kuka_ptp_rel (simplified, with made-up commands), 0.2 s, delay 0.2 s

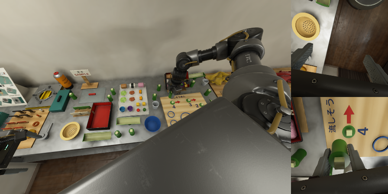R joints 93 62 -122 114 -62 -11 58, 405 -426 105, 0 0 -100, -99 17 0, 35. L joints 121 56 -128 135 -70 4 -126, 380 359 253, 0 0 -100, -94 35 0, 110. Torso joints 876. Base. Camera 113 -35 711, 50 -28 -82, -49 -87 0

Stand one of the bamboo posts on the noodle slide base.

R: PTP_REL {A1 -1.13, A2 1.74, A3 -0.40, A4 1.65, A5 0.80, A6 -1.83, A7 -0.48}
R: GRIP(23.8)
L: PTP_REL {A1 0.02, A2 0.06, A3 -0.01, A4 0.01, A5 -0.01, A6 -0.01, A7 -0.05}
